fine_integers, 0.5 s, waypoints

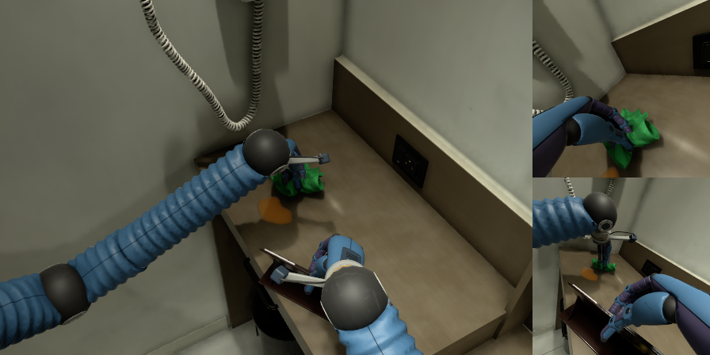R 556 -297 86, 18 38 -91, 98 -11 15, 22, tips 15 15 145, 23 51 142, 6 53 142, -11 50 138. L 818 -195 35, 14 -23 -96, -94 -35 -5, 1, tips 11 -36 144, 23 -49 142, 6 -54 143, -10 -44 137. Camera 52 -406 846, 66 25 -71, 31 -95 -5
55563,-29726,8603,-21497,-19840,-5953,2203,1489,1508,14465,2276,5148,14179,601,5274,14235,-1074,4989,13781,81790,-19456,3459,24672,-17227,3690,76,1082,-3612,14372,2335,-4929,14183,620,-5447,14298,-1015,-4446,13737

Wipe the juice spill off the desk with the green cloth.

55559,-29705,8525,-21488,-19839,-5925,728,1498,1791,14544,2250,4998,14132,585,5039,14115,-1042,4809,13698,74272,-16945,2622,23126,-18825,3415,0,1920,-8154,13110,1818,-2730,12966,560,-3662,13509,-968,-3913,13456
